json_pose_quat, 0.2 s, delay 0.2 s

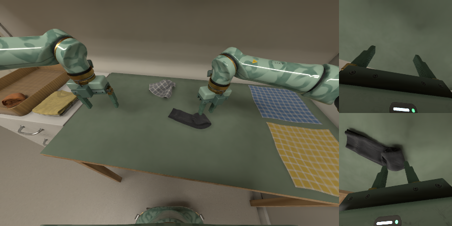R 521 -161 876, -3 7 -100, 28 -96 -8, 43. L 515 273 920, -1 -1 -100, 3 -100 1, 100. Base. Head 0 50. Camera 194 0 1253, 64 0 -77, 0 -100 0
{"right": {"position": [0.521, -0.161, 0.876], "rotation": [0.038, -0.989, -0.142, 0.008], "gripper": 0.043}, "left": {"position": [0.515, 0.273, 0.920], "rotation": [0.007, 1.000, 0.013, -0.005], "gripper": 0.100}, "base": [0.000, 0.000, 0.000], "head": [0.000, 0.874]}

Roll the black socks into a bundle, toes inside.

{"right": {"position": [0.522, -0.173, 0.853], "rotation": [0.089, -0.981, -0.170, 0.014]}, "left": {"position": [0.516, 0.273, 0.920], "rotation": [0.007, 1.000, 0.012, -0.005]}}
